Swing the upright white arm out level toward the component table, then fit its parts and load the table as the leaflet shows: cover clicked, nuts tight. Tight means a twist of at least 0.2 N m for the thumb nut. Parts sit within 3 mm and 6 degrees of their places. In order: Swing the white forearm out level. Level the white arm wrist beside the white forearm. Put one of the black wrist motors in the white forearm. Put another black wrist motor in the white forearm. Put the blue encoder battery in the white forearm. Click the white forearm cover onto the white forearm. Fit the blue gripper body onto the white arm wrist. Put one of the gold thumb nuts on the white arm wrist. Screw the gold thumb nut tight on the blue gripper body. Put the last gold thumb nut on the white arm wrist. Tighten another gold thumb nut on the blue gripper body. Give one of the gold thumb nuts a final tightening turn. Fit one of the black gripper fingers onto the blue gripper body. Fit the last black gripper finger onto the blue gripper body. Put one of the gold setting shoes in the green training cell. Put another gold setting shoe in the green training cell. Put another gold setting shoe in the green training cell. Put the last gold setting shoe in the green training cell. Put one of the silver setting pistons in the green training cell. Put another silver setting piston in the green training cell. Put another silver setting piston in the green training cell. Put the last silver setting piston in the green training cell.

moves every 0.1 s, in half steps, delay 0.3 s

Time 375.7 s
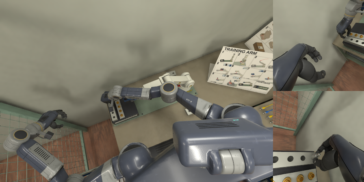C566 R420734325498600500402498517005t515532624i516560625m507545563r490543556l478541551e525672316 L373678282500600500491500400034t515478624i524429625m506429625r490460566l479461560e415660206

Ri499503500m500501504r500499502l501498503
Rt499499500i499502500m500500505r500498506l500498505
Rm500499505r500499504
Rl500500502
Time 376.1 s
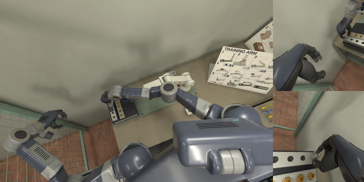C566 R420734325498600500402498517011t516529624i516564625m507545563r490543556l478541551e525672316 L373678282500600500491500400034t515478624i524429625m506429625r490460566l479461560e415660206

R503488499r500498503l501500502
R505476498t500499501i500501500m499500502r500498503
R507456494500496500500r500499503
R512440488500492500500t500499500m500500502l500500502
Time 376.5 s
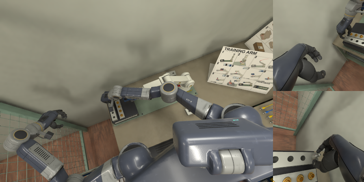C566 R420733325498600500402498517012t515528624i515566626m507544570r490541561l478539556e525672316 L373678282500600500491500400034t515478624i524429625m506429625r490460566l479461560e415660206

R521426477497482501500m500500502r500501501
R531420465497474501500m500500502r500501501l500500502e521468536
R536414459498468499500m500500502r500501501
R540414454496464498500
